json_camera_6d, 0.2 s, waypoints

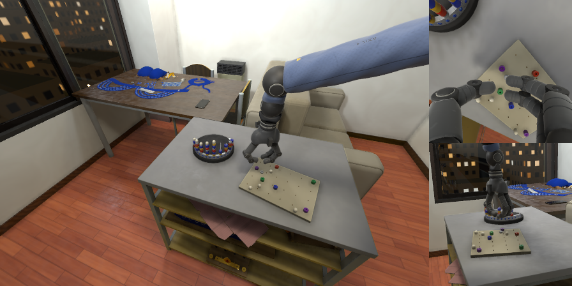R 197 78 777, 0 78 63, 99 -10 13, 17, tips 0 -20 159, 15 19 160, -15 18 160. Base. Camera 624, 0 -79 -61
{"arm": {"position": [0.197, 0.078, 0.777], "rotation": [-0.165, -0.619, 0.768, 0.986, -0.105, 0.127], "gripper": 0.017, "thumb": [0.000, -0.020, 0.159], "index": [0.015, 0.019, 0.160], "middle": [-0.015, 0.018, 0.160]}, "base": [0.000, 0.000, 0.000]}

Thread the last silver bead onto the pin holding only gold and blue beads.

{"arm": {"position": [0.218, 0.108, 0.790], "rotation": [-0.266, -0.605, 0.751, 0.964, -0.172, 0.202], "gripper": 0.016, "thumb": [0.000, -0.020, 0.159], "index": [0.015, 0.019, 0.160], "middle": [-0.015, 0.017, 0.160]}, "base": [0.000, 0.000, 0.000]}
